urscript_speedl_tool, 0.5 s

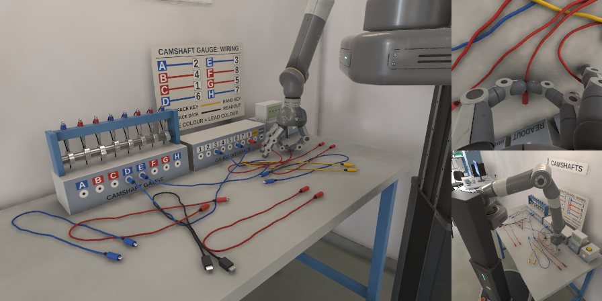R 233 392 1113, -3 100 0, -100 -3 -9, 0, tips 0 -13 158, 30 102 173, 0 7 161, -30 98 175. Base. Camera 1255, -1 33 95, 100 4 0

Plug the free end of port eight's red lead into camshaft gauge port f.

speedl(in_tool([0.000, 0.000, -0.004, 0.00, 0.00, 0.00]), a=5)
rq_move(223)
set_thumb([0.000, -0.036, 0.008])
set_index([0.000, 0.039, -0.025])
set_middle([0.000, 0.053, 0.014])
set_ring([0.000, 0.041, -0.024])
set_base([0.000, 0.000, 0.000])
